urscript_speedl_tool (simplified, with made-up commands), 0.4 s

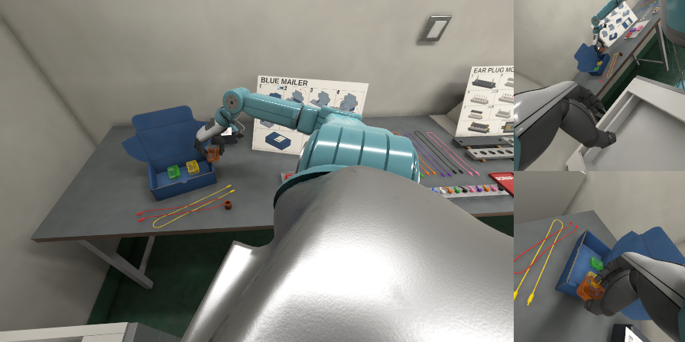R -157 483 548, 0 99 11, -100 1 -8, 36, tips 15 20 124, 21 71 125, 4 71 126. L -467 299 -130, 1 100 -1, -16 -1 -99, 52, tips 15 -13 125, 21 -80 125, 4 -80 125. Base. Head -67 47. Camera 1396, 0 73 69, 100 0 0

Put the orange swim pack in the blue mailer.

right: speedl(in_tool([0.074, 0.209, 0.011, -0.04, 0.01, -0.48]), a=5)
right: rq_move(199)
right: set_thumb([0.000, 0.000, 0.000])
right: set_index([0.000, 0.000, 0.000])
right: set_middle([0.000, 0.000, 0.000])
left: speedl(in_tool([0.000, 0.000, 0.000, 0.00, 0.00, 0.00]), a=5)
left: rq_move(117)
left: set_thumb([0.000, 0.000, 0.000])
left: set_index([0.000, 0.000, 0.000])
left: set_middle([0.000, 0.000, 0.000])
set_base([0.000, 0.000, 0.000])
set_head([0.00, 0.00])
